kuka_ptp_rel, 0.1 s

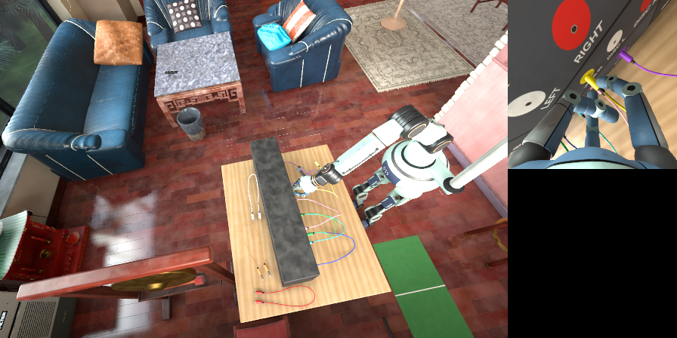R joints -5 37 87 -51 23 -133, 694 -11 147, 56 -25 -79, -82 -9 -56, 24, tips 0 28 103, 13 8 146, -14 8 146. Torso joints 304. Base. Camera 942 456 1254, -6 -51 -86, -96 27 -9

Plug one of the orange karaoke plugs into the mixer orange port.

PTP_REL {A1 0.08, A2 -2.00, A3 2.54, A4 0.71, A5 -0.47, A6 -0.34}
GRIP(23.7)
